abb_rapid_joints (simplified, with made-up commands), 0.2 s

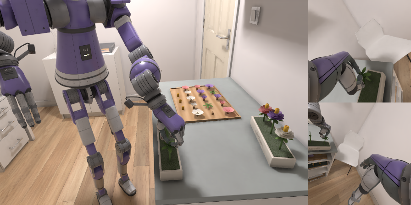R joints 1 96 -2 136 49 -53 63, 379 -302 273, 0 0 -100, 100 0 0, 96, tips 15 -12 123, 21 106 124, 4 106 125, -13 107 122. L joints 59 0 -42 58 -1 -68 49, 619 28 113, 2 4 -100, -99 -17 -2, 0, tips 18 -35 106, 19 -55 108, 6 -43 68, -10 -41 60. Torso joints 507. Base. Camera 994 -301 542, -72 52 -47, 61 79 -6
T_ROB_R: MoveAbsJ [1.1,96.2,-1.6,136.2,49.3,-53.4,63.0], v10, fine, tool0;
T_ROB_R: g_MoveTo 96.0;
T_ROB_R: Set_thumb [14.9,-12.0,123.1];
T_ROB_R: Set_index [21.1,105.6,124.2];
T_ROB_R: Set_middle [3.9,106.3,125.3];
T_ROB_R: Set_ring [-12.5,106.7,121.6];
T_ROB_L: MoveAbsJ [59.4,-0.1,-42.3,58.0,-1.0,-68.1,48.8], v10, fine, tool0;
T_ROB_L: g_MoveTo 0.0;
T_ROB_L: Set_thumb [17.9,-35.0,106.4];
T_ROB_L: Set_index [18.8,-55.3,108.1];
T_ROB_L: Set_middle [6.2,-43.4,67.8];
T_ROB_L: Set_ring [-9.9,-41.3,60.0];
Set_torso [507.4];
Set_base [0.0,0.0,0.0];

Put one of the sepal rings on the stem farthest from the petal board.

T_ROB_L: MoveAbsJ [59.2,-0.2,-42.4,57.1,-1.3,-67.2,49.1], v30, fine, tool0;
T_ROB_L: Set_thumb [17.8,-36.9,105.5];
T_ROB_L: Set_index [19.2,-52.6,106.8];
T_ROB_L: Set_middle [6.2,-43.4,68.1];
T_ROB_L: Set_ring [-9.9,-41.0,60.8];
